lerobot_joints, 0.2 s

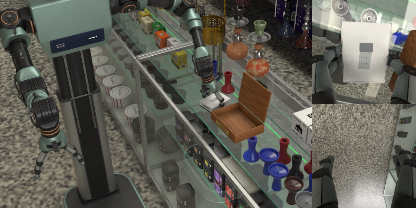R joints 58 0 58 0 -116 -90, 657 -236 1190, 0 0 -100, 0 100 0, 126, tips 0 -75 146, 12 74 147, -12 74 147. L joints -38 68 102 -135 65 34, 262 564 936, -7 25 -96, 97 24 -1, 83, tips 0 53 146, 12 -48 146, -12 -47 146. Torso joints 912. Camera 1886 -327 2253, -77 28 -58, 39 92 -7
{"right_j1.pos": 57.7, "right_j2.pos": 0.0, "right_j3.pos": 58.0, "right_j4.pos": -0.1, "right_j5.pos": -115.7, "right_j6.pos": -90.1, "right_grip.pos": 100, "right_thumb_x.pos": 0.0, "right_thumb_y.pos": -74.9, "right_thumb_z.pos": 145.6, "right_index_x.pos": 11.5, "right_index_y.pos": 73.6, "right_index_z.pos": 146.7, "right_middle_x.pos": -11.5, "right_middle_y.pos": 73.6, "right_middle_z.pos": 146.7, "left_j1.pos": -38.1, "left_j2.pos": 67.8, "left_j3.pos": 101.6, "left_j4.pos": -134.6, "left_j5.pos": 64.8, "left_j6.pos": 33.8, "left_grip.pos": 66, "left_thumb_x.pos": 0.0, "left_thumb_y.pos": 53.1, "left_thumb_z.pos": 145.7, "left_index_x.pos": 11.5, "left_index_y.pos": -47.7, "left_index_z.pos": 146.4, "left_middle_x.pos": -11.5, "left_middle_y.pos": -47.3, "left_middle_z.pos": 146.3, "t1.pos": 912.0}

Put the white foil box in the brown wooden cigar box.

{"right_j1.pos": 57.7, "right_j2.pos": 0.0, "right_j3.pos": 57.9, "right_j4.pos": 0.0, "right_j5.pos": -115.7, "right_j6.pos": -90.1, "right_grip.pos": 100, "right_thumb_x.pos": 0.0, "right_thumb_y.pos": -74.9, "right_thumb_z.pos": 145.6, "right_index_x.pos": 11.5, "right_index_y.pos": 73.6, "right_index_z.pos": 146.8, "right_middle_x.pos": -11.5, "right_middle_y.pos": 73.6, "right_middle_z.pos": 146.8, "left_j1.pos": -37.7, "left_j2.pos": 70.2, "left_j3.pos": 104.6, "left_j4.pos": -133.8, "left_j5.pos": 68.2, "left_j6.pos": 35.2, "left_grip.pos": 54, "left_thumb_x.pos": 0.0, "left_thumb_y.pos": 35.1, "left_thumb_z.pos": 145.2, "left_index_x.pos": 11.5, "left_index_y.pos": -32.3, "left_index_z.pos": 145.5, "left_middle_x.pos": -11.5, "left_middle_y.pos": -31.6, "left_middle_z.pos": 145.3, "t1.pos": 912.1}
